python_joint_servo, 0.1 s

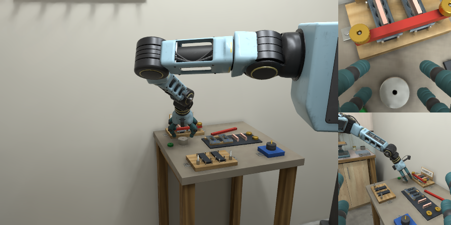R joints -8 52 2 137 125 -55 31, 337 -79 317, 7 100 -7, 100 -7 0, 112, tips 19 -66 131, 19 66 131, -19 66 131, -19 -66 131. L joints 52 92 -83 107 -121 32 -52, 462 471 50, 53 4 -85, 8 -100 0, 55, tips 19 36 131, 19 -36 131, -19 -36 131, -19 36 131. Torso joints 775. Base. Camera -623 359 468, 94 15 -29, 15 -99 -2
right.servo_j([-0.135, 0.902, 0.041, 2.386, 2.188, -0.958, 0.534])
right.gripper.move(0.112)
right.move_thumb(0.019, -0.066, 0.131)
right.move_index(0.019, 0.066, 0.131)
right.move_middle(-0.019, 0.066, 0.131)
right.move_ring(-0.019, -0.066, 0.131)
left.servo_j([0.902, 1.603, -1.447, 1.860, -2.106, 0.554, -0.912])
left.gripper.move(0.055)
left.move_thumb(0.019, 0.036, 0.131)
left.move_index(0.019, -0.036, 0.131)
left.move_middle(-0.019, -0.036, 0.131)
left.move_ring(-0.019, 0.036, 0.131)
torso.move(0.775)
base.move(0.000, 0.000, 0.000)

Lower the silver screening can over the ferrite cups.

left.servo_j([0.897, 1.595, -1.451, 1.854, -2.118, 0.547, -0.903])
left.gripper.move(0.056)
left.move_middle(-0.019, -0.035, 0.131)
